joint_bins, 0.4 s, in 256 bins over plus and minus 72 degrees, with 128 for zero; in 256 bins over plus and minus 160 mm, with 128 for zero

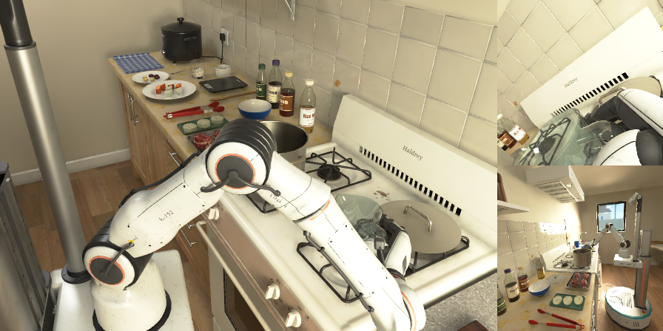R joints 27 39 102 50 100 -90, 614 29 116, -23 94 -25, 97 24 0, 136, tips 21 -16 175, 30 149 177, 6 149 178, -18 150 173, -40 147 146. Torso joints 536. Base. Camera 140 -695 793, 22 83 -51, 97 -26 0

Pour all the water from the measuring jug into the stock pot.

128 128 128 128 128 128 190 132 151 132 130 116 131 127 114 128 125 115 130 125 116 134 128 128 128 128
